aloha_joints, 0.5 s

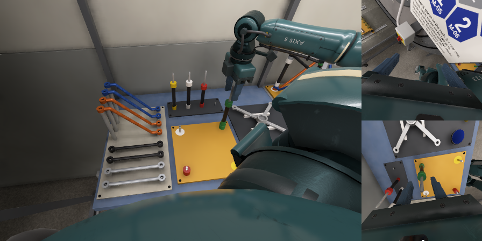R joints 100 100 -100 113 -92 91 133, 313 -490 194, 0 0 -100, -86 51 0, 46. L joints 77 129 6 126 151 -110 41, 107 322 525, 54 -2 -84, 9 -99 8, 110. Torso joints 490. Base. Head -42 48. Camera 88 -53 561, 50 -45 -74, -67 -74 0
[1.350, 2.244, 0.113, 2.205, 2.630, -1.921, 0.716, 1.00, 1.742, 1.743, -1.743, 1.969, -1.601, 1.583, 2.330, 0.41, 0.490, 0.000, 0.000, 0.000, -0.733, 0.838]

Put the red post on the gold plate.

[1.354, 2.243, 0.111, 2.209, 2.630, -1.920, 0.718, 1.00, 1.849, 1.555, -1.624, 1.738, -1.525, 1.799, 1.565, 0.42, 0.491, 0.000, 0.000, 0.000, -0.730, 0.838]
